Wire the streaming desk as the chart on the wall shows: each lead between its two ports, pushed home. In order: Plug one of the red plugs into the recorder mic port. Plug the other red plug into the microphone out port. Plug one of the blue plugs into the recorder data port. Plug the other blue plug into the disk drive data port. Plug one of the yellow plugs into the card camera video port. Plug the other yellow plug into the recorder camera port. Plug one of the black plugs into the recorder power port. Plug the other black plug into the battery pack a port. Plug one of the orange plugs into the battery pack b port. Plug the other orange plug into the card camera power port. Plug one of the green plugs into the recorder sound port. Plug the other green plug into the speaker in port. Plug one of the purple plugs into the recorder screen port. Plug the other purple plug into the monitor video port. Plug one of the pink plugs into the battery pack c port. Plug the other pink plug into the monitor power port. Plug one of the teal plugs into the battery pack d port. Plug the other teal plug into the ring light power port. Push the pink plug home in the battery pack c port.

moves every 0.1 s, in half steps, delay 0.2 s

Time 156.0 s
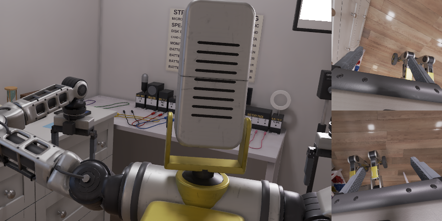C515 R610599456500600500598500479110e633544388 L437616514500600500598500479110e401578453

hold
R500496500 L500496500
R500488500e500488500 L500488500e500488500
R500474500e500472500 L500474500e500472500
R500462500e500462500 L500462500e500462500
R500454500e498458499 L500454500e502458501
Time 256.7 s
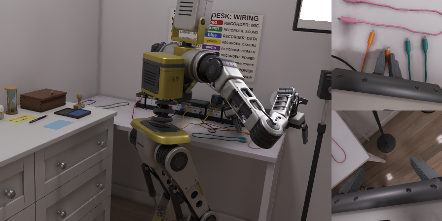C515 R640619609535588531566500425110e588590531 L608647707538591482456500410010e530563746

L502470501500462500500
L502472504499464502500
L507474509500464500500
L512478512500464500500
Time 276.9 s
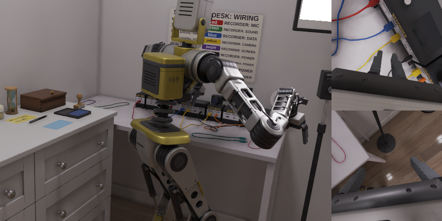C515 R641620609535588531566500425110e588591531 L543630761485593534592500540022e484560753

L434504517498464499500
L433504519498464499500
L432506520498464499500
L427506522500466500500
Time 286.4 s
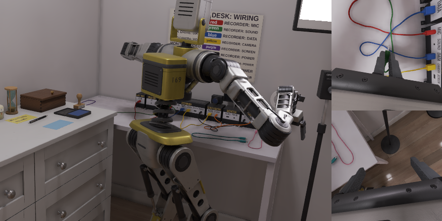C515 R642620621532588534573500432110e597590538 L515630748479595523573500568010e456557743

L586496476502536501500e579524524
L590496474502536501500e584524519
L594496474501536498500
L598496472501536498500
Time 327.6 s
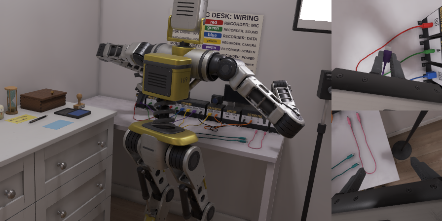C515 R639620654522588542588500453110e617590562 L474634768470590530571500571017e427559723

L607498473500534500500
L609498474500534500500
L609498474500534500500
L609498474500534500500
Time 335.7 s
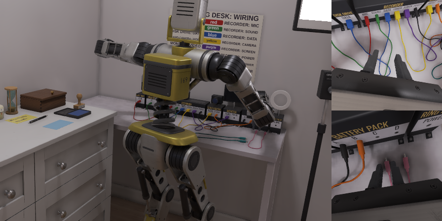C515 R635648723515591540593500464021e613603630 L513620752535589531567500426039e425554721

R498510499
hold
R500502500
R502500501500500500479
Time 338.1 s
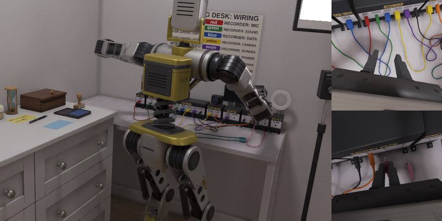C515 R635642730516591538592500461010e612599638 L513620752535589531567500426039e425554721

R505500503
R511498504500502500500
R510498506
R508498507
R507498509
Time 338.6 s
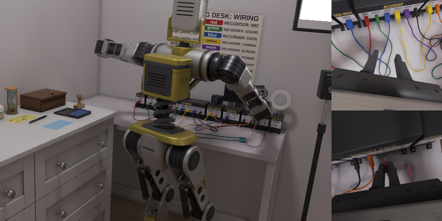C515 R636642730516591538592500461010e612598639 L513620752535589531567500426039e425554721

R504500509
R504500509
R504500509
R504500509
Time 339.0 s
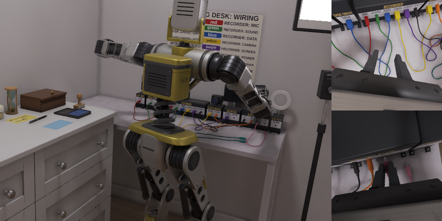C515 R637642732516591538592500461010e612597641 L513620752535589531567500426039e425554721

R504500509
R505500512
R505500512
R506500513
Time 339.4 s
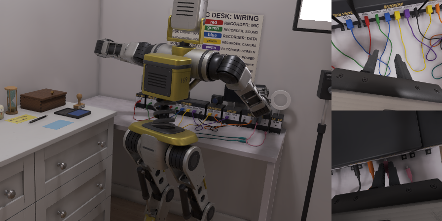C515 R638642733516591538592500461010e611596643 L513619752535589531567500426039e425554721

R507500516
R508498518
R508498518
hold
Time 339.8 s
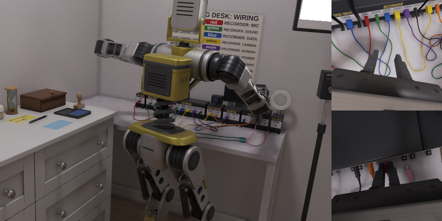C515 R638642734516592537592500461010e611594644 L513619752535589531567500426039e425554721

R505498512
R503498506
R500498500
R498498496
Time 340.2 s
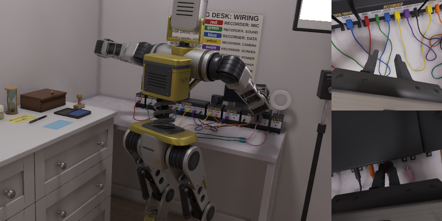C515 R639642735515592536592500461010e610593646 L513619752535589531567500426039e425554721

R497500494
hold
hold
R497500494497500501510
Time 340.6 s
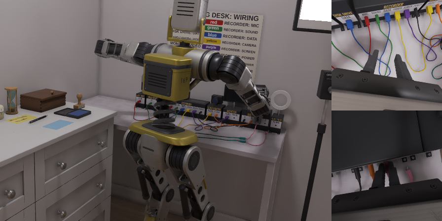C515 R639642735517591539592500461010e611595644 L513620752535589531567500426039e425554721

R497500494497500501509
hold
hold
R499498497
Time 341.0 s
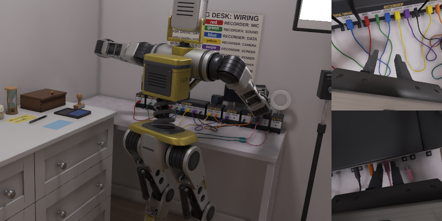C515 R638642734517591538592500460019e611595643 L513620752535589531567500426039e425554721

R496478491
R493458480500498500500
R495442469500490500503
R502440462499482502500
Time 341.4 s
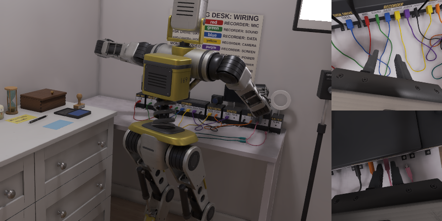C515 R638640733516591538592500461019e612596642 L513620752535589531567500426039e425554721

R527470458499478502500
R549506460502478501500
R547528467500486500500
R534532478
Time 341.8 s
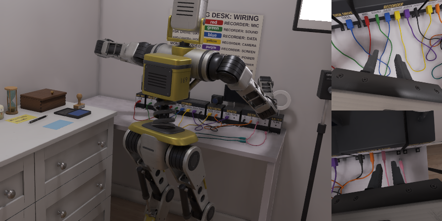C515 R640629725512591540596500471022e617596635 L513620752535589531567500426039e425554721

R518530490
R508524495500500500500
R503514499
hold
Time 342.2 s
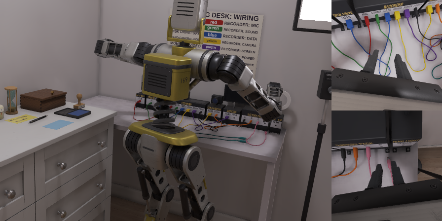C515 R647636720509591540597500477022e619597630 L513620752535589531567500426039e425554721

hold
hold
R501522503
R501546505
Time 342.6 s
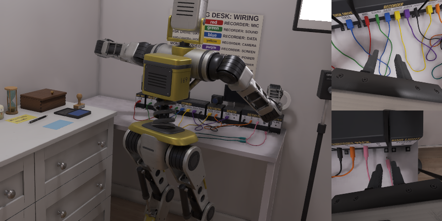C515 R648637720509591540597500477022e619597630 L513620752535589531567500426039e425554721

R500552504503500499500
R499542502503500499500
R500530500
R500522500
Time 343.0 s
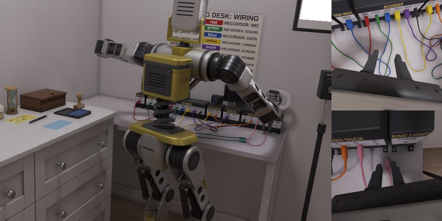C515 R648646721509591541597500477022e617599631 L513620752535589531567500426039e425554721

R500516500
R500512500
hold
hold
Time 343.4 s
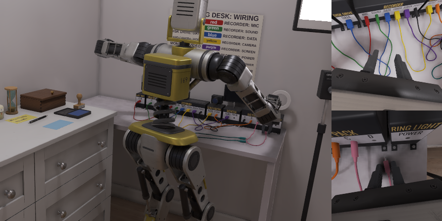C515 R648651721509591541597500477022e616600631 L513620752535589531567500426039e425554721

R500500500500500500478
hold
hold
hold
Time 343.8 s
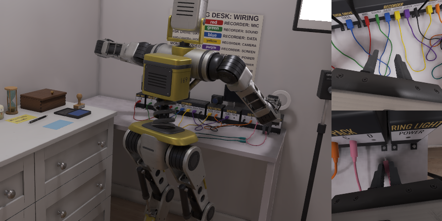C515 R648651721509591541597500477011e616600631 L513620752535589531567500426039e425554721

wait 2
R493492473
R488478449500502500500
R488446461500504500500
R485418491499506502500e521484489
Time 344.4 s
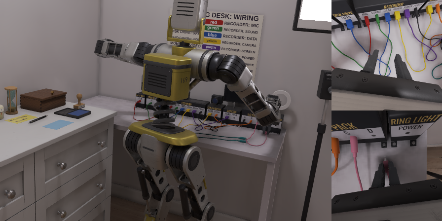C515 R647650717510591541597500477011e616601628 L513620752535589531567500426039e425554721

R458426517499508502500
R429452534500508500500
R410474542498510499500
R406484544498510499500
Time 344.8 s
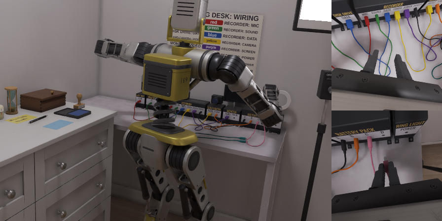C515 R640636716511591541596500472011e619600624 L513620752535589531567500426039e425554721

R405494546500508500500
R406500549499508502500
R412508555499508502500
R420518560500508500500
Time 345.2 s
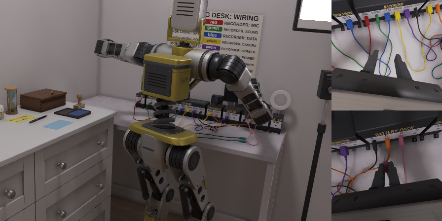C515 R619633726515591539594500466011e612602634 L513620752534589531567500426039e425554721

R443528557
R466534550500502500500
R488532537
R500524523
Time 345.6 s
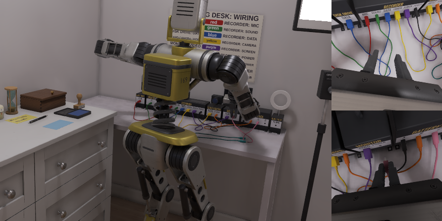C515 R604637738516591538592500461011e601601646 L513620752535589531567500426039e425554721

R504512509
hold
hold
R508500502
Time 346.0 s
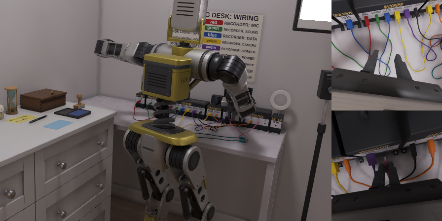C515 R604642743516591538592500461011e597600650 L513620752535589531567500426039e425554721

R513500505
R511500509502502501500
R508500510
R505498508501500498500
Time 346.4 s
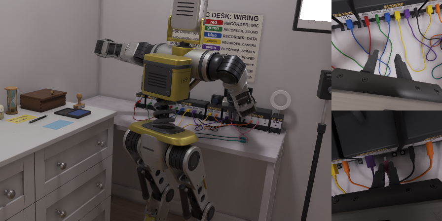C515 R605642744516591538592500461011e597599651 L513620752535589531567500426039e425554721

R505498508
R505500508
R505500508
R504500509
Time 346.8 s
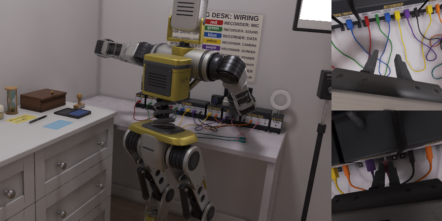C515 R607642745517591538592500460011e597598652 L513620752535589531567500426039e425554721

R506500510
R506500513
R506500513
R508500514
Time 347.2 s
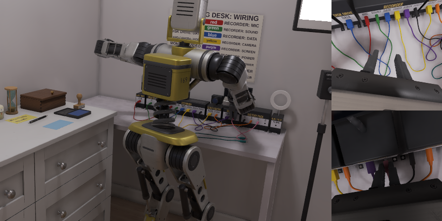C515 R607642747516591538592500461011e597596654 L513619752535589531567500426039e425554721

R509500517
R509500517
R507500516
hold
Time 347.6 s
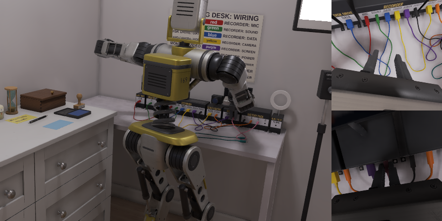C515 R607642748516591537592500461011e596595655 L513619752535589531567500426039e425554721

L501502503
R504500509
R502500504
R500500500
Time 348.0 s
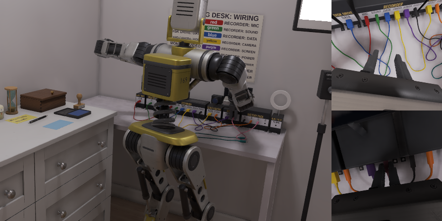C515 R607642748516592537592500461011e596594656 L513619752535589531567500426039e425554721

R499500497
R498500496
hold
hold
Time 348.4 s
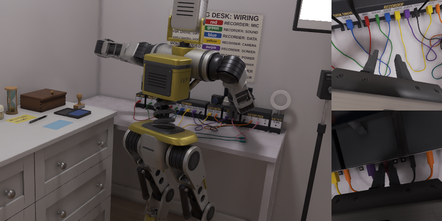C515 R607642748517591539592500461011e596596654 L513620752535589531567500426039e425554721

R498500496499500502510
R499500495499500502509
hold
hold
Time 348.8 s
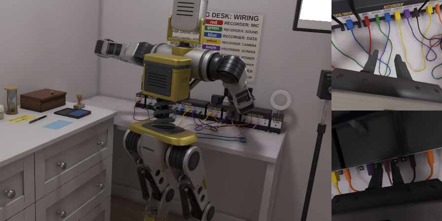C515 R607642747516591539592500461021e596596654 L513619752535589531567500426039e425554721

R496486495
R493460484
R495442465500502500521
R502440441
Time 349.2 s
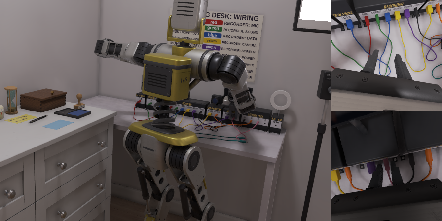C515 R607639746516591539592500461020e597596653 L513620752535589531567500426039e425554721

R514454422501502498500e545524440
R528472410501502498500e547528428
R535484402500502500500e541528419
R536488400500502500500
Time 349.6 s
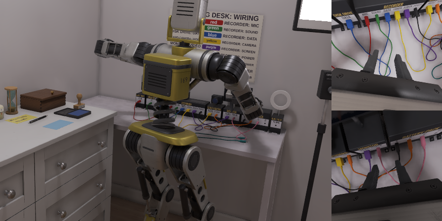C515 R608628732518590540591500459041e604600645 L513620752535589531567500426039e425554721

R538490400500504500500
R540492401500504500500
R540490401500504500500
R538490400
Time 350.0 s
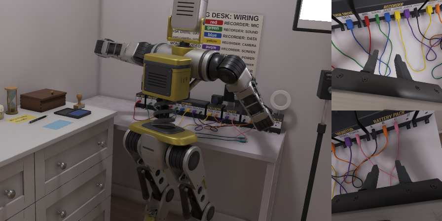C515 R616625711519590540590500457041e612606626 L513620752535589531567500426039e425554721

R538492400500502500500
R540494401501504498500
R540494401501504498500
R540492401
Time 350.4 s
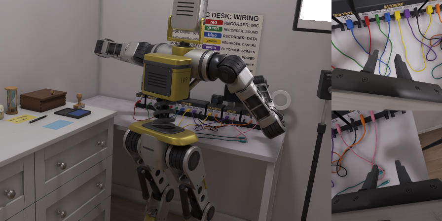C515 R625623689520589541589500455041e617607605 L513620752535589531567500426039e425554721

R540492401502502501500
R539494402
R535494414500502500500
R528494428
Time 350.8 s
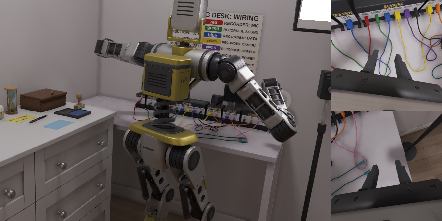C515 R633621667521589542589501454041e619601580 L513620752535589531567500426039e425554721

R519496453
R508498479
hold
hold
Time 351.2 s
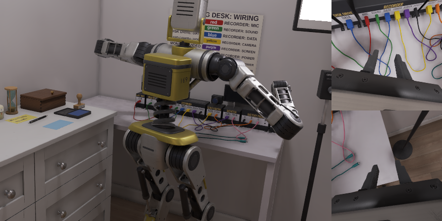C515 R638620654521589541588501453041e616592563 L513619752535589531567500426039e425554721

B500500499
B500500494
B500500485
B500500475
R501500498 B500500464
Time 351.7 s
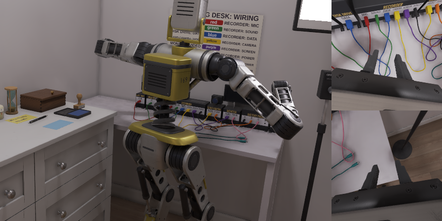C515 R638620653521589541588501452041e616592562 L513620752535589531566500425039e425554722

L503500499 B500500455
R501500498 B500500446
B500500439
B500500433
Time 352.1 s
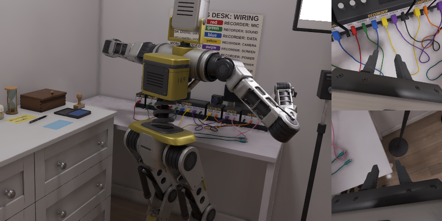C515 R641620640526589539583501444041e608592552 L527620751538589527558500419039e436554730

B500500428
B500500424
B500500422
B500500421
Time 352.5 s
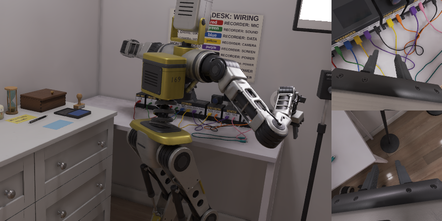C515 R641620614533589533570501428041e591592534 L552620747542589519541500409039e459554744

R498500499498502499500 B500500422
B500500425
R500500500500500500500 B500500429
B500500434
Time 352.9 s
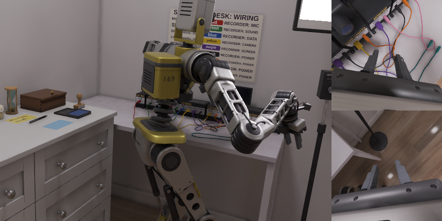C515 R634620584540589523550500413041e567592519 L580620734546589508518500402039e489554755

B500500441
B500500449
B500500457
B500500466
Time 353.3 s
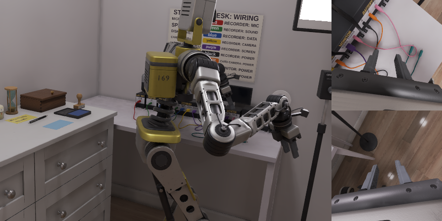C515 R623620561544589515531500405041e544592511 L600620719546589499497500400039e515554757

R502502501 B500500476
L499500502 B500500487
R501500503
L499500502
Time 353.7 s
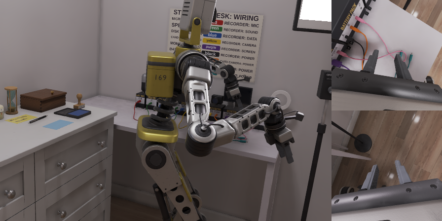C515 R616620550545589510521500402041e532592508 L610620709546589494487500401039e529554757

hold
hold
L501516479500500500481
R500500500 L500532456
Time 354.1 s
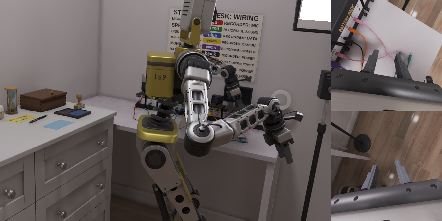C515 R615620550545589510520500402041e531592508 L610620709546589493486500401039e530554757

L501548440501504505500
L499554434502506508500
L500552444501504505500
L498544460
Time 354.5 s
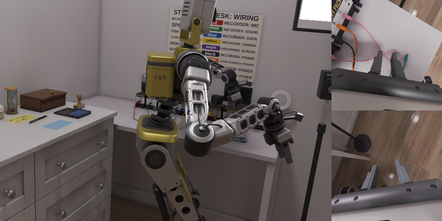C515 R615620550545589510520500402041e531592508 L610626701544589493485500401020e537559755

L499534474
L499526486
L500514496
hold
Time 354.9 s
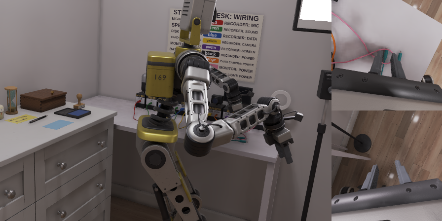C515 R615620550545589510520500402041e531592508 L610636691542591493483500401020e546568752

hold
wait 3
L501498503
hold
hold
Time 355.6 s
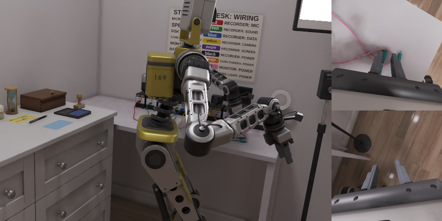C515 R615620550545589510520500402041e531592508 L610638691542590493483500401020e547569752

hold
L501524498499500502500
L501548498499502502500
L501552498
